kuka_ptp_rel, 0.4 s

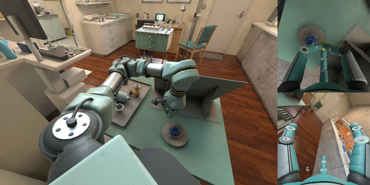R joints -2 126 -82 117 36 103 46, 295 -501 235, 90 43 -7, 42 -83 37, 142, tips 0 -82 147, 71 41 147, -71 41 147. L joints 80 46 -70 129 -141 135 125, 395 207 125, 5 5 -100, -8 100 4, 6, tips 0 11 146, 10 -5 146, -10 -6 146. Torso joints 305. Base. Head 50 42. Camera 77 63 547, 48 57 -67, 77 -64 0

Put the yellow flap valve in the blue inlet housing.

R: PTP_REL {A1 0.07, A2 0.03, A3 -0.10, A4 0.13, A5 -0.04, A6 0.00, A7 -0.13}
L: PTP_REL {A1 -0.48, A2 -5.15, A3 -2.74, A4 -1.90, A5 1.30, A6 -3.15, A7 5.66}
L: GRIP(0.0)
